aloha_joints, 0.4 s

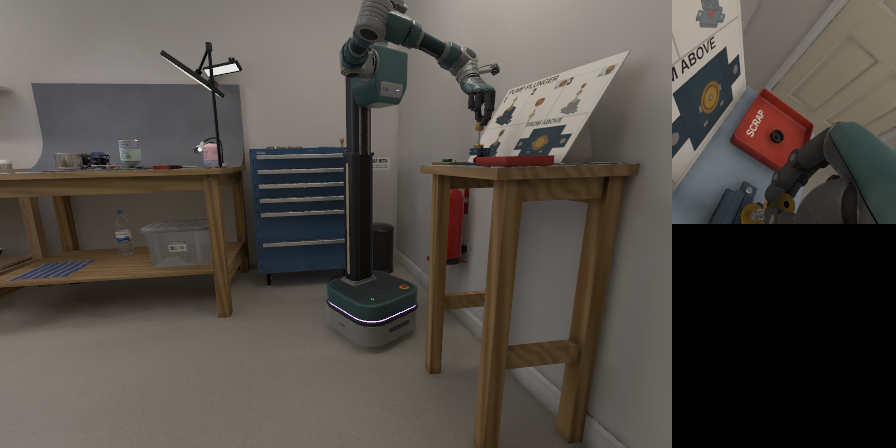R joints 95 32 -113 100 -127 78 -70, 594 -95 991, 1 2 -100, 86 -50 0, 6, tips 16 37 124, 23 51 124, 6 64 126, -10 40 64, -21 39 57. Torso joints 778. Base. Camera 1119 -1040 884, -79 58 -20, 59 80 -2
[1.664, 0.550, -1.968, 1.753, -2.211, 1.356, -1.230, 0.06, 0.016, 0.037, 0.124, 0.023, 0.051, 0.124, 0.006, 0.064, 0.126, -0.010, 0.040, 0.064, -0.021, 0.039, 0.057, 0.778, 0.000, 0.000, 0.000]

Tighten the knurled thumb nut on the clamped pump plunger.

[1.577, 0.321, -1.868, 1.390, -1.901, 1.791, -0.644, 0.00, 0.016, 0.051, 0.118, 0.023, 0.048, 0.123, 0.006, 0.050, 0.120, -0.010, 0.040, 0.059, -0.020, 0.041, 0.054, 0.783, 0.000, 0.000, 0.000]
